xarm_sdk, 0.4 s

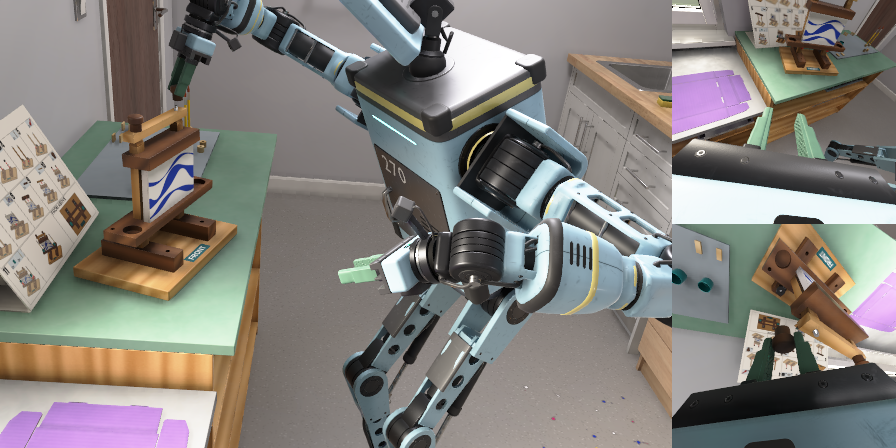R 496 -350 344, 38 5 -92, -14 99 0, 28. L 390 313 249, 43 -75 -49, -87 -50 0, 32. Base. Camera 831 1068 765, -42 -79 -45, -90 43 8
right.set_servo_cartesian([496.0, -350.0, 344.3, 179.8, 22.3, -172.2])
right.set_gripper_position(217)
left.set_servo_cartesian([390.3, 312.7, 248.5, 179.8, -60.4, -59.9])
left.set_gripper_position(246)
base.move(0.0, 0.0, 0.0)

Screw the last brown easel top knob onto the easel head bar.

right.set_servo_cartesian([512.8, -298.1, 362.8, 180.3, 24.1, -162.8])
right.set_gripper_position(0)
left.set_servo_cartesian([390.3, 312.9, 248.5, 179.8, -60.4, -59.9])
base.move(0.0, -0.1, 0.0)
